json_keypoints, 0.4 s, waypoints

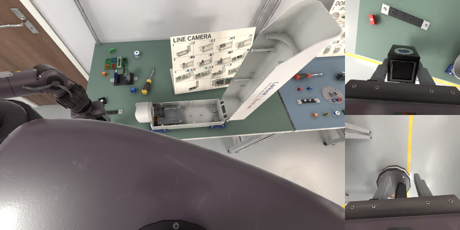R 109 -539 1054, -1 0 -100, -87 -50 1, 50. L 230 412 979, 0 0 -100, 62 -78 0, 58. Base. Head 20 66. Camera 107 21 1600, 38 14 -91, 34 -94 0
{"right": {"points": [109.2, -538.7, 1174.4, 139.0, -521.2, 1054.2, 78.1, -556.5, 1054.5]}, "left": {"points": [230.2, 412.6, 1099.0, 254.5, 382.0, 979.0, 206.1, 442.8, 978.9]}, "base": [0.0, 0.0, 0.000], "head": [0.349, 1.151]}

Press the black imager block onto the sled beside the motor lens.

{"right": {"points": [109.7, -539.8, 1174.3, 139.3, -521.3, 1054.2, 78.4, -556.5, 1054.4]}, "left": {"points": [254.6, 374.3, 1196.1, 279.1, 350.7, 1076.1, 229.8, 396.8, 1076.0]}, "base": [-0.5, -0.3, 0.000]}
